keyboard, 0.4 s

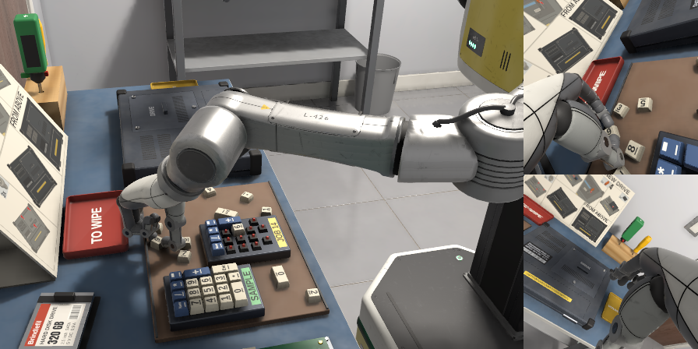R -5 311 1165, 0 100 0, -97 0 -23, 104, tips 9 -10 133, 25 112 135, 7 113 135, -11 113 131. L -144 555 678, 0 100 0, 87 0 -50, 3, tips 17 -37 122, 19 -64 123, 7 -47 76, -11 -43 67. Camera 569, 1 54 84, 100 -2 0

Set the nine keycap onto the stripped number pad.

L> d4 r21 q2 x3 middle 0 0 -3 ring 0 -1 -3
